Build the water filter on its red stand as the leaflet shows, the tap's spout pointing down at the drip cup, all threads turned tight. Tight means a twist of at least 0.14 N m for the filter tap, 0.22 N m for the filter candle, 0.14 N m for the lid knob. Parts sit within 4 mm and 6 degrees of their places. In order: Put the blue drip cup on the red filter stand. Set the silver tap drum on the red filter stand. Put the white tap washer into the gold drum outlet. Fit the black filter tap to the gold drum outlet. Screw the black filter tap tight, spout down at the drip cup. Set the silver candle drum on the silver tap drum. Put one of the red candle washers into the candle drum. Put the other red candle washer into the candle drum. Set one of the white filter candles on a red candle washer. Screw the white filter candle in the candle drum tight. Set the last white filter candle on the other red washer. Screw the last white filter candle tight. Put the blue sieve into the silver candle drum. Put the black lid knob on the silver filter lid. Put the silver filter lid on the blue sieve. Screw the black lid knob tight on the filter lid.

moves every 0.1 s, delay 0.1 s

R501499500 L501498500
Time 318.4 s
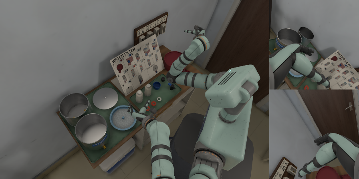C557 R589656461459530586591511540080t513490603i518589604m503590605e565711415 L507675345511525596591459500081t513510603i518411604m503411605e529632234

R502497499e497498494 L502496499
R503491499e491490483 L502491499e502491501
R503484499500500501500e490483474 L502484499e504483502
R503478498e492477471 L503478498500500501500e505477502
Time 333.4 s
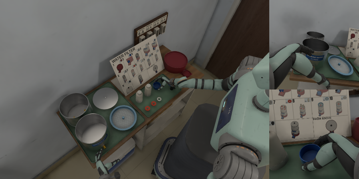C557 R545757431429567479472500596057t513501604i518572606m504570605e653711399 L471716294538557573589500454081t513510603i518411604m503410605e542690222

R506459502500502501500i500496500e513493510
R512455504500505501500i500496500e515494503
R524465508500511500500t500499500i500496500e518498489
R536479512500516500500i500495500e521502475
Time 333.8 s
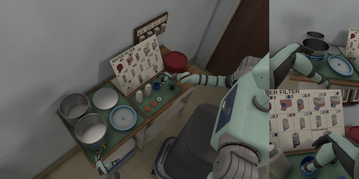C557 R549740433427567484478500598057t513500605i518568606m504571605e659709400 L471716294538557573589500454081t513510603i518411604m503410605e542690223

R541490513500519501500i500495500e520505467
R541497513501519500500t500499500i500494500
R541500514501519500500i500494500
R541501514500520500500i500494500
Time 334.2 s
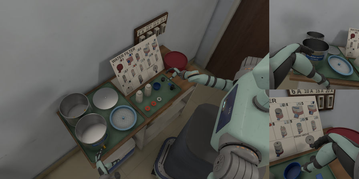C557 R566737439426567504505500600055t513499605i518561606m504571605e667710386 L471716293538557573589500454081t513510603i518411604m503410605e542691222

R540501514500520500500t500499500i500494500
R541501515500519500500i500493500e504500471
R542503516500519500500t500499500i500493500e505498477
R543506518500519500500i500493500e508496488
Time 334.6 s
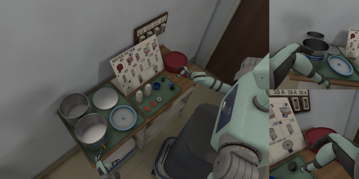C557 R584737446430567525534500594052t512498605i518554606m504571605e670710373 L471716293538557573589500454081t513510603i518411604m503410605e542690223

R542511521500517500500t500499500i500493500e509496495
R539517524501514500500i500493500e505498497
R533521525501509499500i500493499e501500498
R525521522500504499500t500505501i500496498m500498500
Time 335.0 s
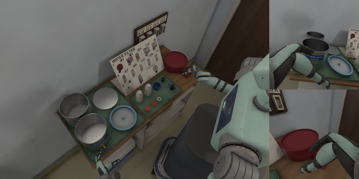C557 R602743457437566541554500584049t512497605i518546606m504571605e673709372 L471716293538557573589500454081t513510603i518411604m503410605e542690222

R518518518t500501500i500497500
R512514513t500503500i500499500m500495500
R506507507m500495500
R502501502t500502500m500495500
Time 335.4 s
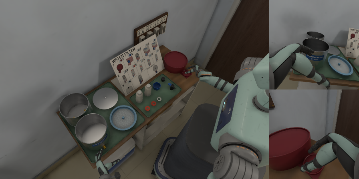C557 R609751464438567542556500583043t512499605i518542605m504568605e674708375 L471716293538557573589500454081t513510603i518411604m503410605e542690222

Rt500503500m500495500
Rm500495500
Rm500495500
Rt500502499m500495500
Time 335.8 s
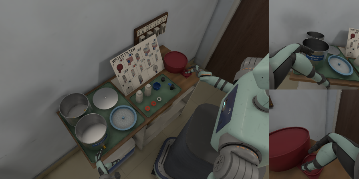C557 R609751464438567542556500583036t513503605i517542605m504562605e674709375 L471716293538557573589500454081t513510603i518411604m503410605e542690222

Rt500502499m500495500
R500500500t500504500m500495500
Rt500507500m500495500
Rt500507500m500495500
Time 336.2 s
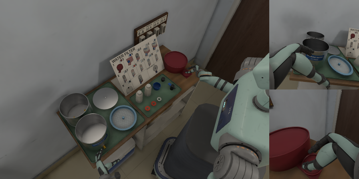C557 R609751464439567542556500583031t513505604i517542605m504556605e674709375 L471716293538557573589500454081t513510603i518411604m503410605e542690222

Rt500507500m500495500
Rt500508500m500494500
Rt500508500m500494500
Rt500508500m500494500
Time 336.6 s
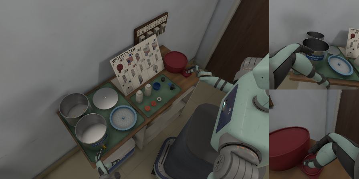C557 R609751464439567542556500583019t513514605i517542605m504549606e674709375 L471716293538557573589500454081t513510603i518411604m503410605e542690222

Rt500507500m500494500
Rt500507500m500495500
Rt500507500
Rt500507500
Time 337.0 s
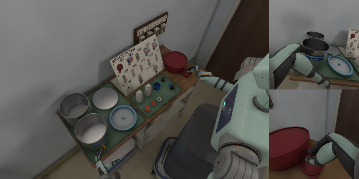C557 R609751464439567542556500583007t513523605i517542605m504543606e674709375 L471716293538557573589500454081t513510603i518411604m503410605e542690222

R500495501t500503500i500509501m500510500
R500483501t500495500i500518501m500513500
R497474498500498500500t500488500i500521500m500516500e509495504
R484474491500492500500t500483500i500520500m500515500e510494508
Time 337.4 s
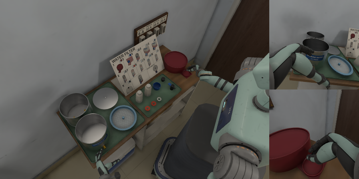C557 R608746464438567542556500583015t513524605i518553606m504552606e676707376 L471716293538557573589500454081t513510603i518411604m503410605e542690222

R471480484500487500500t500482500i500519499m500517500e507495511
R464490481500483501500t500481500i500518500m500521500e504496514
R460497479500481501500t500481500i500515500m500521500e501497517
R459499478500481500500i500510500m500516499e498498520
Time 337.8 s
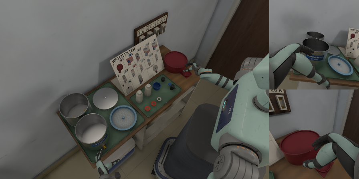C557 R595740456431567528537500593059t513503605i518576606m504573606e677706381 L471716293538557573589500454081t513510603i518411604m503410605e542691222

R459499479499481500500i500507499e496498523
R459500479499481501500e494498525
R459500479500481501500e491497527
R459499479500481500500e488497529
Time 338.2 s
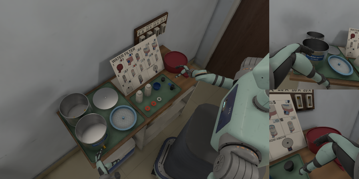C557 R576740445426567507510500600079t513493604i518585605m503585605e674706391 L471716293538557573589500454081t513510603i518411604m503410605e542690222

R461499479499481500500e485497530
R464499481499483500500e484497529
R468499484500485500500
R475499487500488500500
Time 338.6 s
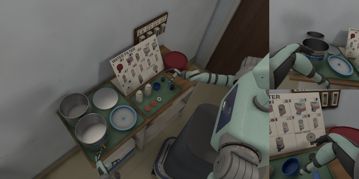C557 R559740436427567488484500599080t513493604i518586605m503586605e666705403 L471716294538557573589500454081t513510603i518411604m503410605e542690222

R482499491499491501500
R491498496
R499498499500499500500
hold
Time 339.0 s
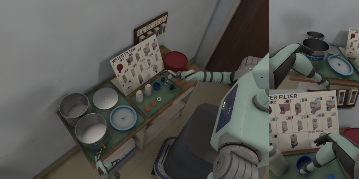C557 R553740432428567480473501596080t513493604i518586605m503586605e663704407 L471716294538557573589500454081t513510603i518411604m503410605e542690222

hold
R501499500
hold
R497505499
R492514497
